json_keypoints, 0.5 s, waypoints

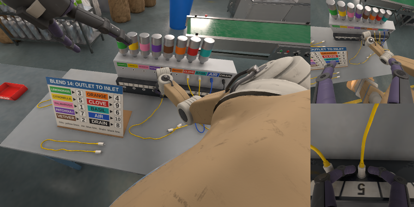R 443 -508 49, 15 -23 -96, 83 56 0, 26, tips 0 -23 130, 0 20 130. L 366 -166 554, 11 -57 -82, -83 -51 25, 126, tips 0 75 146, 0 -74 147. Base. Head -45 52. Camera 69 -56 704, 43 -43 -79, -71 -71 0
{"right": {"points": [425.5, -480.4, 164.4, 424.1, -520.7, 49.0, 462.5, -495.0, 48.8], "thumb": [0.0, -22.6, 129.9], "index": [0.0, 20.1, 129.9]}, "left": {"points": [352.9, -97.9, 652.2, 305.3, -203.2, 572.5, 425.8, -129.0, 536.3], "thumb": [0.0, 74.5, 146.0], "index": [0.0, -74.1, 146.5]}, "base": [0.0, 0.0, 0.000], "head": [-0.785, 0.909]}

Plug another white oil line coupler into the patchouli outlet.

{"right": {"points": [413.7, -463.8, 184.0, 412.4, -504.1, 68.6, 450.6, -478.4, 68.4], "thumb": [0.0, -21.4, 130.2], "index": [0.0, 20.8, 130.8]}, "left": {"points": [352.9, -97.6, 652.3, 305.3, -203.1, 572.6, 425.9, -128.9, 536.4]}, "base": [-0.1, 0.1, 0.000]}
